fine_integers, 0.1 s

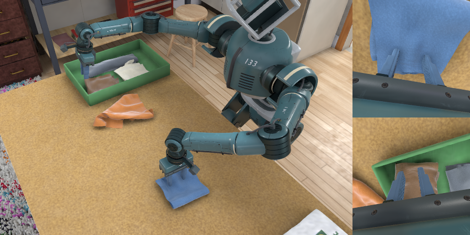R 602 -468 114, 17 -3 -99, 0 -100 3, 26. L 502 176 16, 0 0 -100, 100 0 0, 46. Base. Camera 871 787 999, -37 -62 -69, -86 51 1
60205,-46788,11370,30962,74,2633,2643,50236,17615,1628,-22186,-22209,28,4598,0,0,0

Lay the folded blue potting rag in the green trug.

60226,-46802,11357,30964,72,2629,2643,49937,17271,1374,-22191,-22207,74,4600,0,9,3
